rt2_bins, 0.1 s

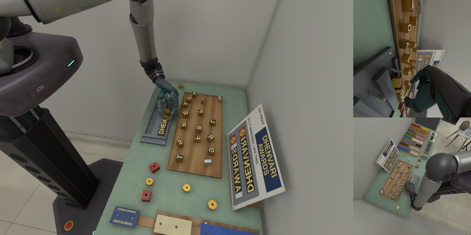R 391 227 65, 3 -83 -56, 100 5 -3, 22, tips 15 21 124, 15 73 125, 6 43 74, -10 40 66, -21 39 60. Base. Camera 546 -294 610, -14 67 -73, 98 22 1

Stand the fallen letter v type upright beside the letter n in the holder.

0 128 128 128 128 128 128 197 128 128 128 128 128 128 128 128 128 128 128 128 128 128 128 128 128 128
